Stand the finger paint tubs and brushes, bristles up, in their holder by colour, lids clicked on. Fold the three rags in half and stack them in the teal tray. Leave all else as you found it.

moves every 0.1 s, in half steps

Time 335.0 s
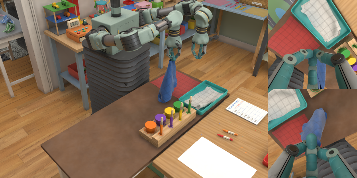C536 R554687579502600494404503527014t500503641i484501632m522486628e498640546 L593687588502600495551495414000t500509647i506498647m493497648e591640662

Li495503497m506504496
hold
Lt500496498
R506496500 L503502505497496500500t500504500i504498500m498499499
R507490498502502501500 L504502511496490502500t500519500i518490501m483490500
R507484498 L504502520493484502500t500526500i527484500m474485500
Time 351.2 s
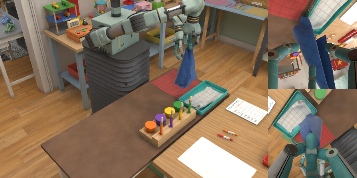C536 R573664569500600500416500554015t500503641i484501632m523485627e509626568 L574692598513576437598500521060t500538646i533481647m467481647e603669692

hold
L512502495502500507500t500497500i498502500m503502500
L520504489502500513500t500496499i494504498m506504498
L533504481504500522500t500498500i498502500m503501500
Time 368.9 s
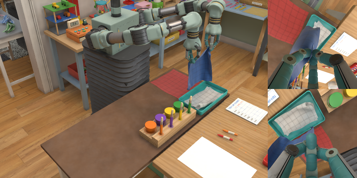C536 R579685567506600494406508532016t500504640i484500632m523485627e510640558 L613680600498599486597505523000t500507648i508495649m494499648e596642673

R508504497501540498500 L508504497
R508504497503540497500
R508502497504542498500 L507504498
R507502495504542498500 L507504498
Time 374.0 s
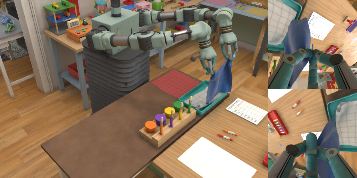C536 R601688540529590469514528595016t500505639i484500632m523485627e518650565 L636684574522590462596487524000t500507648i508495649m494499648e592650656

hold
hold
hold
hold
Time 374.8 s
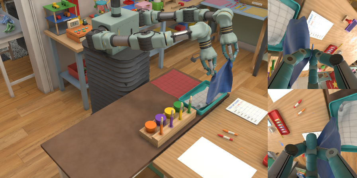C536 R602688540530590468515528595015t500504640i484500632m523485627e518651565 L637684573523589461596486524000t500507648i508495649m494499648e591650656

hold
hold
hold
hold
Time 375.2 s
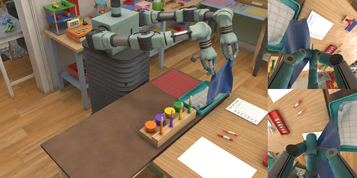C536 R602688540530590468515528595016t500505639i484500632m523485627e518651565 L637684573523589461596486524000t500507648i508495649m494499648e591650656

hold
hold
hold
hold
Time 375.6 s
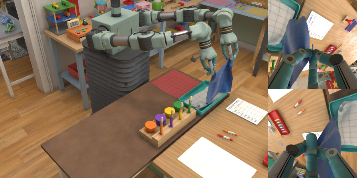C536 R602688540530590468515528595016t500505639i484500632m523485627e518651565 L637684573523589461596486524000t500507648i508495649m494499648e591650656

hold
hold
hold
hold
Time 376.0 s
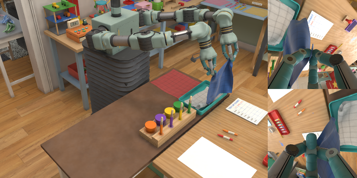C536 R602688540530590468515528595016t500505640i484500632m523485627e518651565 L637684573523589461596486524000t500507648i508495649m494499648e591650656

hold
hold
hold
hold
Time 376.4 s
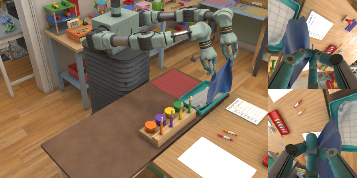C536 R602688540530590468515528595015t500504640i484500632m523485627e518651565 L637684573523589461596486524000t500507648i508495649m494499648e591650656

hold
hold
hold
hold
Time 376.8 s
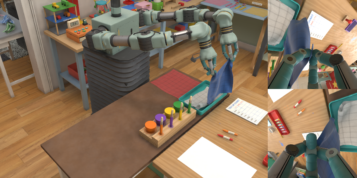C536 R602688540530590468515528595016t500505639i484500632m523485627e518651565 L637684573523589461596486524000t500507648i508495649m494499648e591650656

hold
hold
hold
hold
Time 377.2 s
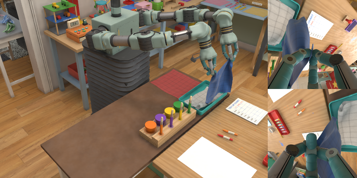C536 R602688540530590468515528595016t500505639i484500632m523485627e518651565 L637684573523589461596486524000t500507648i508495649m494499648e591650656

hold
hold
hold
hold
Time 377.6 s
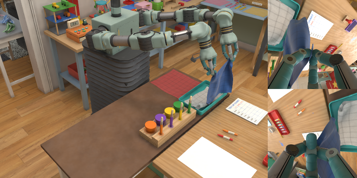C536 R602688540530590468515528595016t500505639i484500632m523485627e518651565 L637684573523589461596486524000t500507648i508495649m494499648e591650656

hold
hold
hold
hold
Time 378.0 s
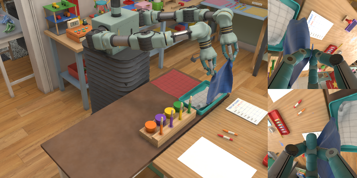C536 R602688540530590468515528595016t500504640i484500632m523485627e518651565 L637684573523589461596486524000t500507648i508495649m494499648e591650656

hold
hold
hold
hold
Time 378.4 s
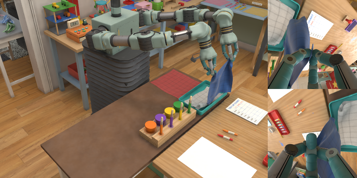C536 R602688540530590468515528595015t500504640i484500632m523485627e518651565 L637684573523589461596486524000t500507648i508495649m494499648e591650656

hold
hold
hold
hold
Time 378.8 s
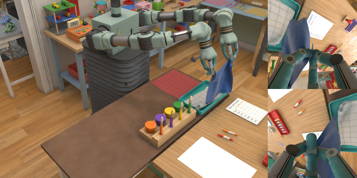C536 R602688540530590468515528595016t500505639i484500632m523485627e518651565 L637684573523589461596486524000t500507648i508495649m494499648e591650656

hold
hold
hold
hold
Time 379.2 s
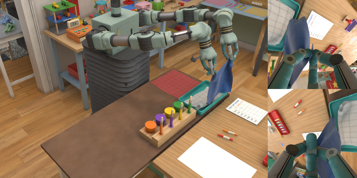C536 R602688540530590468515528595016t500505639i484500632m523485627e518651565 L637684573523589461596486524000t500507648i508495649m494499648e591650656

hold
hold
hold
hold
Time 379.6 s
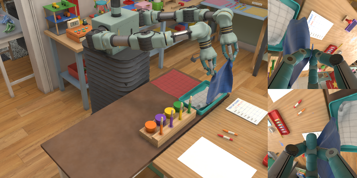C536 R602688540530590468515528595016t500504640i484500632m523485627e518651565 L637684573523589461596486524000t500507648i508495649m494499648e591650656

hold
R503512503502500501500 L502512501
R500522503 L499524504500500503500
R498532506503500503500 L496536507502500504500
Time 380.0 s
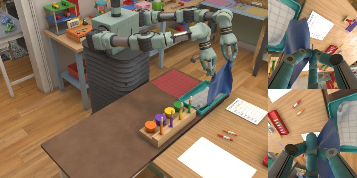C536 R601690540530590469515528595015t500504640i484500632m523485627e518651564 L636686574522590462596487524000t500507648i508495649m494499648e592651656

R498536506505500504500 L496538507503500505500
R496536510506500505500 L494538510505500504500
R494534513506500505500 L494534513506500505500
R491530516506500505500 L490534518506500505500
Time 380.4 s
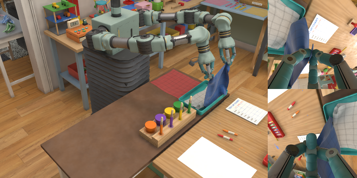C536 R600696542528592472514525596016t500505639i484500632m523485627e517654562 L635692576520591464596488524000t500507648i508495649m494499648e594654659

R488530516506500505500 L487532518506500505500
R487528518506500505500 L484532518506500505500
R486530519505500507500 L486530519505500507500
R486528519506500508500 L486530519506500508500
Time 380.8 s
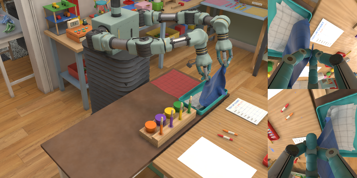C536 R597700545525593474513523596016t500505639i484500632m523485627e515656559 L631697579517593467597491524000t500507648i508495649m494499648e595656662

R487530518506500508500 L487530521506500508500
R487528518508500507500 L486530519508500507500
R487530518506500505500 L486530519508500507500
R486528519506500505500 L486530519508502507500
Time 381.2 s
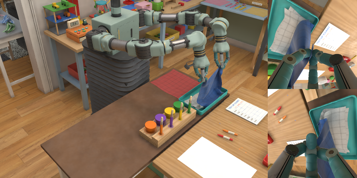C536 R594705549521595478512520597016t500505640i484500632m523485627e514659557 L628702582514595471597493524000t500507647i508495649m494499648e596658664

R486528519508500507500 L486530519505502507500
R486528519506500508500 L486530519505500507500
R487530521506500508500 L486530519505500507500
R487530521506500508500 L486530519508500507500
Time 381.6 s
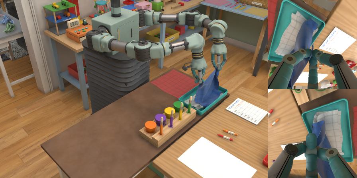C536 R591710552517597481512517598016t500504640i484500632m523485627e514661556 L625707586510596474597496523000t500507647i508495649m494499648e598661667

R489530519508500507500 L487530521508500507500
R487528518508500507500 L486530519508500507500
R487530518508500507500 L486530519508500507500
R486530519508500507500e489526482 L486530519506500508500
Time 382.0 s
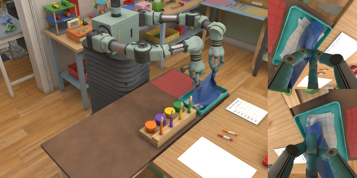C536 R588714555514598485511513598016t500505639i484500632m523485627e513663555 L623711589507597478597498523000t500507647i508495649m494499648e599662669

R487530521508500507500 L486530519506500508500
R489528519506500505500 L487532521506500508500
R489528519505500507500 L489530519508500507500
R488528516505500507500 L489528519506500505500
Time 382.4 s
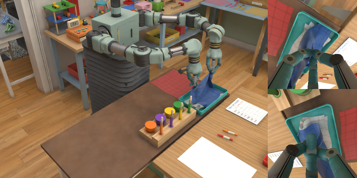C536 R585719559511599489511510599016t500505639i484500632m523485627e512667554 L620716592503598481597502523000t500507647i508495649m494499648e599665671

R488524516505500507500 L490524515506500505500
R494518510505500504500 L494518510
hold
hold
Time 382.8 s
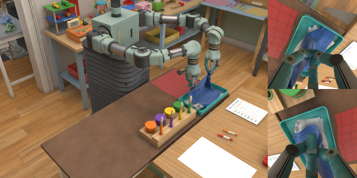C536 R583722561508599491511508599016t500505639i484500632m523485627e512669553 L618719594501599484597503523000t500507647i508495649m494499648e600666672

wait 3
R507492495 L505494494
R511482488498500499500 L511484488498500499500
R513472482497500497500 L513476482497500497500
R514470478 L514472481497500497500
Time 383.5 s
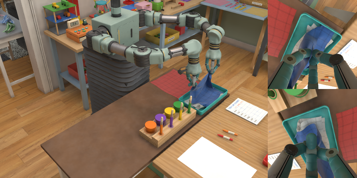C536 R584720560509599491511508599016t500504640i484500632m523485627e512668554 L619717593501599484597503523000t500507647i508495649m494499648e599665670

R514468478497500497500 L514472481497500497500
R514468478497500497500 L516470479497500497500
R514470478497502497500 L514472478497500497500
R514468478497500497500 L514470478497500497500
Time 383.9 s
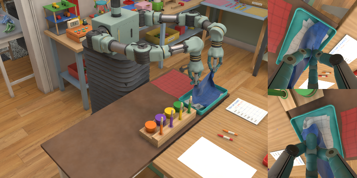C536 R586714555511599489511510599016t500505639i484500632m523485627e513664554 L621711589503598482597501523000t500507647i508495649m494499648e598662666

R511468478497500497500 L511472478497500497500
R508468478495500496500 L507472480495500496500
R504468477 L504470480495500496500
R501466477495500496500 L501468480495500496500
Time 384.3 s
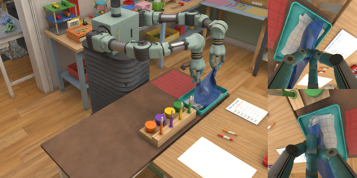C536 R587708552513598487511512599016t500505639i484500632m523485627e513660555 L622706585505598479597500523000t500507647i508495649m494499648e596659663

R500470482497500497500 L500472482497500497500
R500474484497500497500 L500478484497500497500
R502484489 L501486490
hold
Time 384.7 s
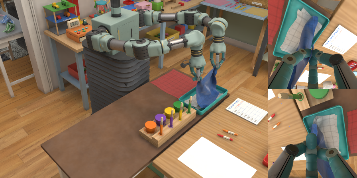C536 R587703549514598485512513598016t500505639i484500632m523485627e511657554 L622702582507597478597498523000t500507647i508495649m494499648e595656661

hold
hold
hold
hold
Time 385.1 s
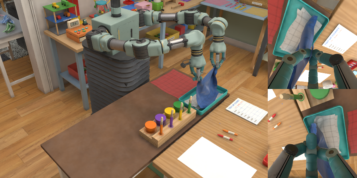C536 R587702548514598485512513598016t500504640i484500632m523485627e511657554 L621701582507597478597498523000t500507647i508495649m494499648e595656661

hold
hold
R502504501
hold
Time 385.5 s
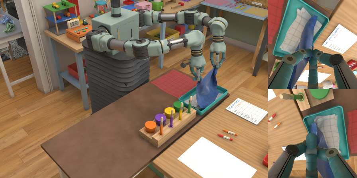C536 R587703549514598485512513598016t500505639i484500632m523485627e511657554 L621701582507597478597498523000t500507647i508495649m494499648e595656661

hold
hold
R506502500
hold
hold
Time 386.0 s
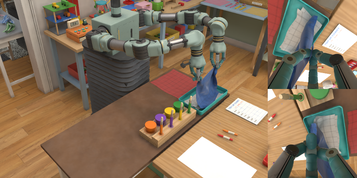C536 R587703549514598485512513598016t500505639i484500632m523485627e511657554 L621701582507597478597498523000t500507647i508495649m494499648e595656661

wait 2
R510492495497500497500 L510492495498500499500
R516482490494500495500 L516482490495500496500
R523474486492500493500 L523472486492500493500
R526472483491500492500 L524470484491500492500
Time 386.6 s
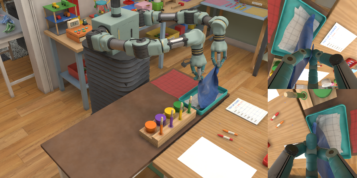C536 R588701548516597483512515598016t500505640i484500632m523485627e512656555 L623699581508597476597497523000t500507647i508495649m494499648e594655660

R529474482491500492500 L529472482491500492500
R530478481489500491500 L530474481489500491500
R531484479489500491500 L531480479489500491500
R534486476488500489500 L533486478489500488500
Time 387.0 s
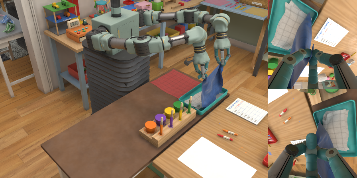C536 R593696544522595477513520597016t500505639i484500632m523485627e513654557 L628694578514594470597493523000t500507647i508495649m494499648e593653659

R531488477489500491500 L530490478491500489500
R528490480491500492500t500505497 L527492481489500491500
R519496487494500495500
L512498495
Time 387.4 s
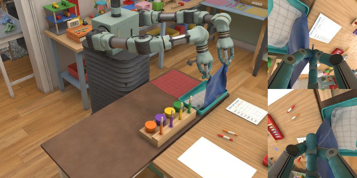C536 R597694540526593472514525596016t500505639i484500632m523485627e515653559 L632692574519592465597489524000t500507647i508495649m494499648e593654657

L506502500
hold
hold
hold
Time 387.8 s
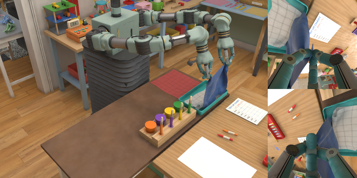C536 R597694540527592472514525596016t500505640i484500632m523485627e515653559 L632691574519591464596489524000t500507647i508495649m494499648e593654657

hold
hold
hold
hold
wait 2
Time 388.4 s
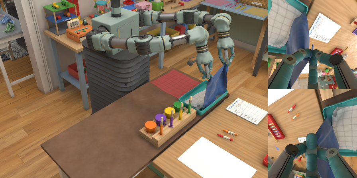C536 R597694540527592472514525596016t500504640i484500632m523485627e515654559 L632692574519591464596489524000t500507647i508495649m494499648e593654657

Rt500506495
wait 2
L508500497498500499500
Rt500505497 L512500492497500497500
L516500488
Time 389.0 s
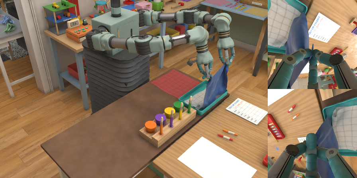C536 R597694540527592472514525596016t500505639i484500632m523485627e515654559 L633691573520591464596489524000t500507647i508495649m494499648e593654657

R506502500 L515502486497500497500
R504506501 L511506491
R504510501 L507512495
R503514503502500501500t500505496 L506520500
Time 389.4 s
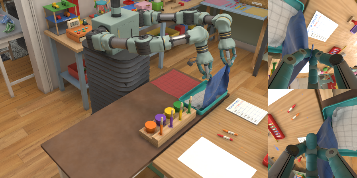C536 R597695540527592472514525596016t500505639i484500632m523485627e515654559 L634692572521590463596488524000t500507647i508495649m494499648e592654655

R503518503 L502524501
R502520501 L500528503502500501500
R500522503503500503500 L499528504503500503500
R496520507505500504500 L496526510505500504500
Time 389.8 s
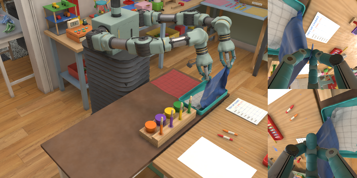C536 R597697541526592472514525596016t500505639i484500632m523485627e514656558 L634695572521591463596488524000t500507647i508495649m494499648e593656656

R494522513505500504500 L493526515506500505500
R493522518505500504500 L489524519506500505500
R491522519505500504500 L489526519506500508500
R490524518506500505500 L489526519506500508500
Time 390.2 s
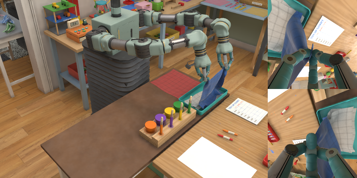C536 R595700543524594475513522597016t500505639i484500632m523485627e514657557 L632699574518592466597490524000t500507647i508495649m494499648e594658658

R490524518506500508500 L487526521506500508500e506512505
R489526519506500508500i503493500 L487526521508500507500
R490524521505500507500 L487526524508500507500
R489526522506500505500 L487528524509500508500
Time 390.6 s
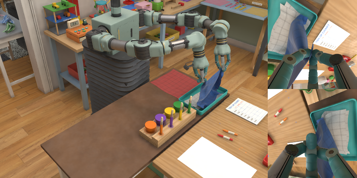C536 R593704546521595478512520597016t500505639i484500632m523485627e513659556 L630703578515594470597493524000t500507647i508495649m494499648e595660660

R487528521508500507500 L486528522508500509500
R487528521508500507500 L486530522508500509500
R489530522508500507500 L486530525506500508500
R489530522506500505500 L486532525508502507500
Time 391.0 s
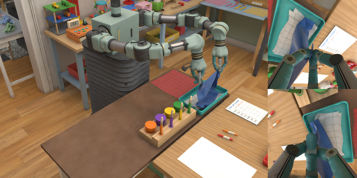C536 R590709551517597482512516598016t500505639i484500632m523485627e512661554 L626709582509596475597497523000t500507647i508495649m494499648e596662663

R489530522506500505500 L486530525506500505500
R487530521505500507500 L485532524508500507500
R487530521506500508500 L485530524506500505500
R487532524506500508500 L485532524506500508500
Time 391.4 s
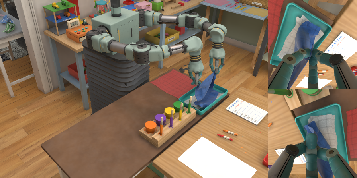C536 R587714554514598485511514598016t500505639i484500632m523485627e512664553 L623713586507597478597499523000t500507647i508495649m494499648e598664666

R489530522508500507500 L486530525505500507500
R489530522506500505500e489530485 L486532525506500508500
R489530522506500505500e489528485 L486530525506500505500
R489530522506500505500 L486530522506500505500
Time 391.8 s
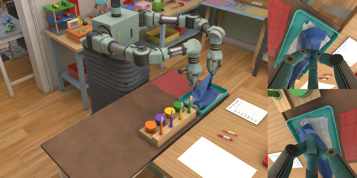C536 R584719559510599489511510599016t500505639i484500632m523485627e511668553 L620719591503598482597502523000t500507647i508495649m494499648e599667669

R491524516506500505500 L489524519505500504500
R495518512 L494518513
hold
hold
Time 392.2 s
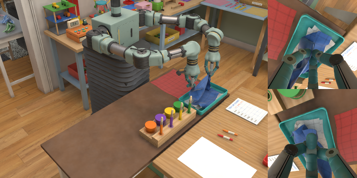C536 R582722561508599492511508599016t500504640i484500632m523485627e511670552 L618722594501599483597503523000t500507647i508495649m494499648e600668671

L503502500502500501500
hold
hold
hold
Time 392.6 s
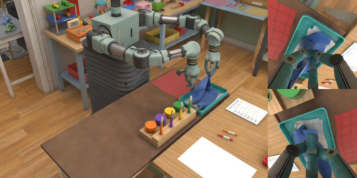C536 R582722561508599492511507599016t500505639i484500632m523485627e511670552 L618722594501599484597503523000t500507647i508495649m494499648e599668671

hold
R499500504 L496500507
R493498508502500501500 L487500515502500501500
R489498512 L482498521502500504500
R487498515502500504500 L479498524
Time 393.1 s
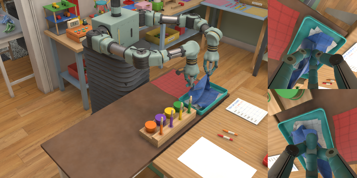C536 R581722562508599492511507599016t500505639i484500632m523485627e510670552 L616721596500599485597503523000t500507647i508495649m494499648e600668673

R487498515502500504500 L480496525502500504500
R487498515 L479498524503500503500
R488498514503500503500 L480496525505500504500
R488498514503500503500 L479498524
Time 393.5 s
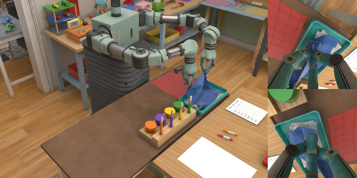C536 R578721565506600493510506599016t500505639i484500632m523485627e509669550 L612720600499599486597504523000t500507647i508495649m494499648e601667677

R489498512505500504500 L480498523
R491498511 L483498520503500503500
L491500513
R499500504
